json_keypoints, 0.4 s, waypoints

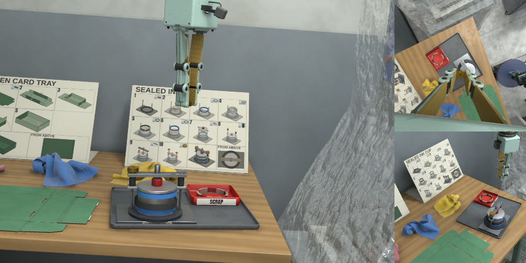R 674 -592 307, 2 0 -100, -85 52 -2, 26. Camera -554 -596 451, 98 -2 -18, -1 -100 7
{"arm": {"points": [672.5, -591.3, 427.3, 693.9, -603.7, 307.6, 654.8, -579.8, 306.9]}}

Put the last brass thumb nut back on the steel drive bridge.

{"arm": {"points": [659.0, -591.7, 356.2, 679.7, -589.8, 236.4, 639.7, -593.8, 236.1]}}
